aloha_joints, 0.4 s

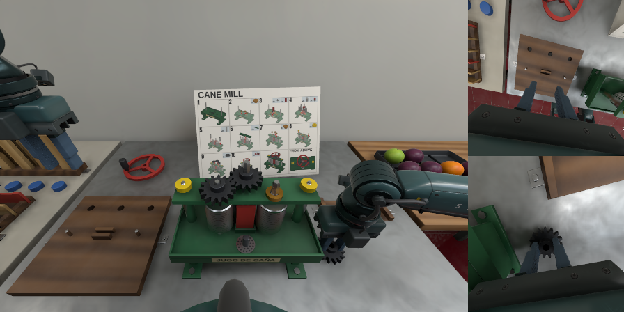R joints 89 64 -101 133 -99 81 -110, 327 -230 6, 1 0 -100, -1 -100 0, 27. L joints 125 69 -102 111 109 -105 43, 383 330 212, 0 0 -100, 1 -100 0, 37. Torso joints 293. Base. Head 0 38. Camera 116 0 434, 79 0 -61, 0 -100 0
[2.174, 1.206, -1.782, 1.929, 1.904, -1.827, 0.751, 0.34, 1.554, 1.123, -1.768, 2.319, -1.729, 1.420, -1.928, 0.25, 0.293, 0.000, 0.000, 0.000, 0.002, 0.660]

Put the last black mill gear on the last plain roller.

[2.174, 1.207, -1.782, 1.929, 1.904, -1.826, 0.751, 0.34, 1.670, 1.138, -1.658, 2.341, -1.547, 1.543, -1.935, 0.00, 0.293, 0.000, 0.000, 0.000, 0.000, 0.660]
